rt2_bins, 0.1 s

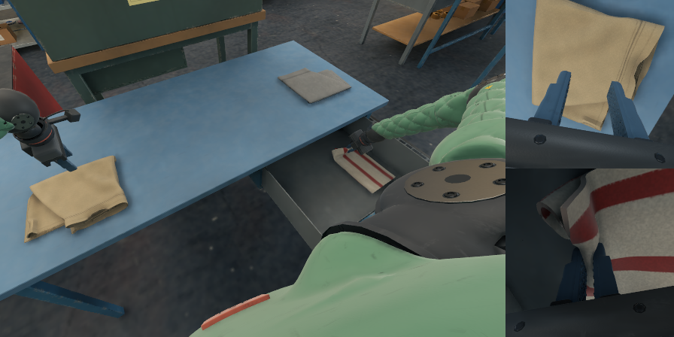R 544 -919 600, 41 0 -91, -91 1 -41, 9. L 762 161 999, 22 0 -98, -98 2 -22, 41. Base. Head -33 52. Camera 125 -46 1513, 51 -33 -79, -54 -84 0

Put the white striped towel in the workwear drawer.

0 129 128 128 128 129 128 209 128 128 128 128 128 128 160 128 128 128 128 128
